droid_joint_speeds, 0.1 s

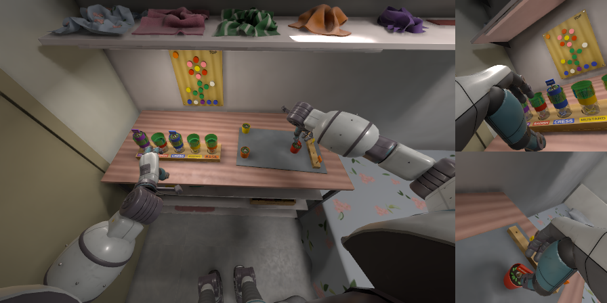R joints 47 59 -51 102 28 -101 110, 622 -499 118, 0 -3 -100, 22 -97 3, 36, tips 21 29 153, 33 86 155, 9 86 154. L joints 1 42 -26 139 -27 -67 71, 514 217 192, 56 0 -83, -80 -26 -54, 80, tips 21 -8 153, 33 -107 154, 9 -108 155. Torso joints 554. Base. Head -8 53. Camera 121 -11 746, 60 -9 -80, -15 -99 0

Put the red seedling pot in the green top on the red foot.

[-0.03, 0.05, -0.02, 0.05, -0.01, 0.16, -0.13, 0.54, 0.000, -0.033, -0.002, 0.000, 0.035, 0.000, 0.000, 0.035, 0.000, 0.00, 0.00, 0.00, 0.00, 0.00, 0.00, 0.00, 0.33, 0.000, 0.000, 0.000, 0.000, 0.000, 0.000, 0.000, 0.000, 0.000, 0.000, 0.000, 0.000, 0.00, 0.00, 0.00]
